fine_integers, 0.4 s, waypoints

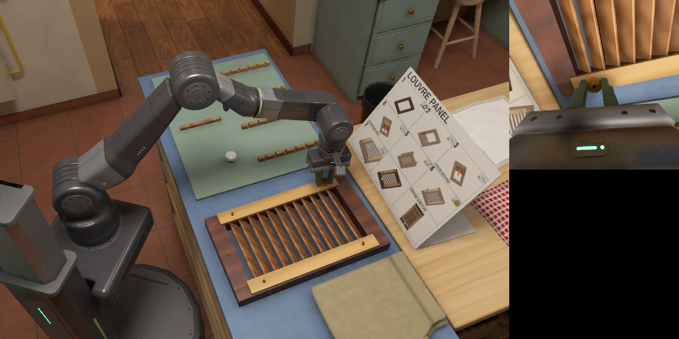R 326 -608 937, 0 0 -100, -49 87 0, 25. Base. Camera -555 -634 2001, 62 16 -76, 26 -97 0
32586,-60816,93734,-7996,30378,45,2523,0,0,0

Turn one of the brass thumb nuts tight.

32535,-60843,93734,5407,30942,54,23,21,12,-1
